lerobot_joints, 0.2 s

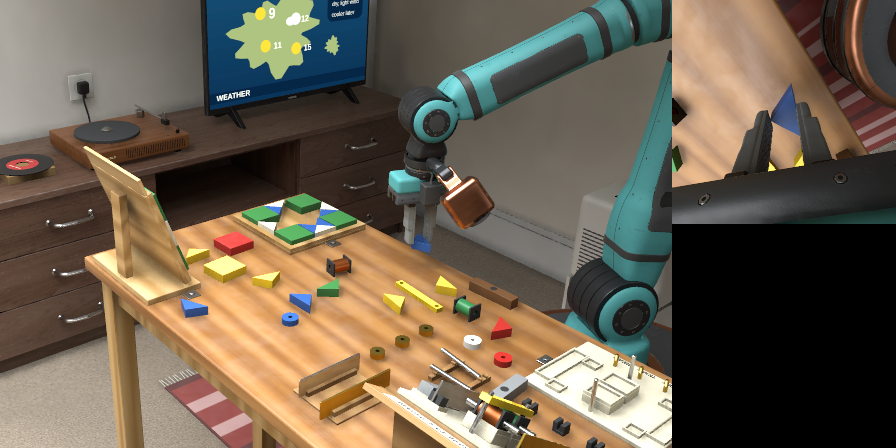R joints 19 -14 128 0 66 -94, 460 -139 61, 0 0 -100, -97 26 0, 25. Base. Camera 1343 897 702, -51 -75 -42, -83 55 3
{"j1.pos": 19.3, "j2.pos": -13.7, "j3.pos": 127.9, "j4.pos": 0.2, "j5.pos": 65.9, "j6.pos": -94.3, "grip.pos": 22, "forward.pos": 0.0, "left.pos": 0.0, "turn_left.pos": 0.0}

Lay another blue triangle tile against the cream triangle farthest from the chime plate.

{"j1.pos": 24.6, "j2.pos": -11.0, "j3.pos": 123.4, "j4.pos": 0.1, "j5.pos": 67.8, "j6.pos": -103.6, "grip.pos": 14, "forward.pos": 0.0, "left.pos": -0.1, "turn_left.pos": 0.0}
